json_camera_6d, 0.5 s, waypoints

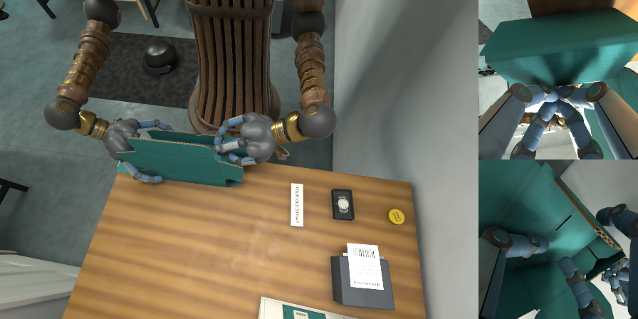R -242 -14 768, 76 36 54, 63 -19 -75, 26, tips 0 -31 176, 81 -1 180, 0 15 179, -78 1 178. L -53 -35 689, -82 18 55, 29 95 12, 8, tips 0 12 178, 11 -1 177, 0 -16 176, -11 -1 177. Base. Camera 1531, -4 -39 -92
{"right": {"position": [-0.242, -0.014, 0.768], "rotation": [0.166, -0.912, 0.375, 0.631, -0.194, -0.752], "gripper": 0.026, "thumb": [0.000, -0.031, 0.176], "index": [0.081, -0.001, 0.180], "middle": [0.000, 0.015, 0.179], "ring": [-0.078, 0.001, 0.178]}, "left": {"position": [-0.053, -0.035, 0.689], "rotation": [0.497, -0.257, 0.829, 0.290, 0.949, 0.120], "gripper": 0.008, "thumb": [0.000, 0.012, 0.178], "index": [0.011, -0.001, 0.177], "middle": [0.000, -0.016, 0.176], "ring": [-0.011, -0.001, 0.177]}, "base": [0.000, 0.000, 0.000]}

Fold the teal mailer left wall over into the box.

{"right": {"position": [-0.239, -0.012, 0.775], "rotation": [0.166, -0.914, 0.370, 0.618, -0.196, -0.762], "gripper": 0.053, "thumb": [0.000, -0.058, 0.184], "index": [0.074, -0.001, 0.181], "middle": [0.000, 0.015, 0.179], "ring": [-0.073, 0.002, 0.178]}, "left": {"position": [-0.057, -0.025, 0.716], "rotation": [0.463, -0.249, 0.851, 0.254, 0.957, 0.141], "gripper": 0.008, "thumb": [0.000, 0.014, 0.179], "index": [0.015, 0.001, 0.180], "middle": [0.000, -0.014, 0.178], "ring": [-0.014, 0.000, 0.180]}, "base": [0.000, 0.000, 0.000]}
